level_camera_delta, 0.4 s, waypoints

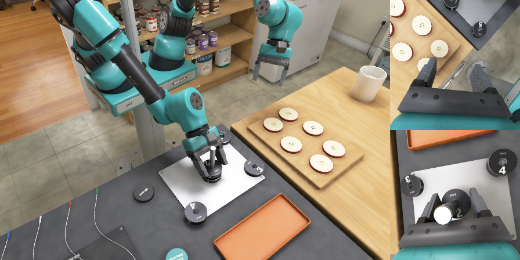R 49 630 486, 40 75 -53, -81 1 -59, 59. L 234 515 744, -21 84 -51, -93 0 38, 72. Camera 676, 0 71 71, 100 0 0

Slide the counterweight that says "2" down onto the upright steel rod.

R500508500500500500488 L500500500
